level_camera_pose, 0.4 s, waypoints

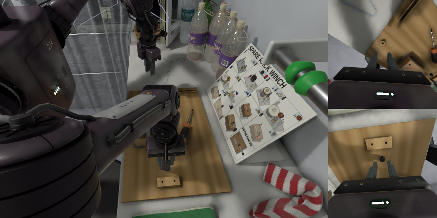R 8 565 296, 1 100 0, -100 1 -7, 29. L -63 471 697, 0 100 -1, 62 -1 -78, 28. Base. Camera 626, 0 72 69, 100 0 0
R502641324501600500400501493029 L484618424500600499562499422028 B500500500

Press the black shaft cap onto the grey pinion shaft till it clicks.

L484618432500600500581500442028
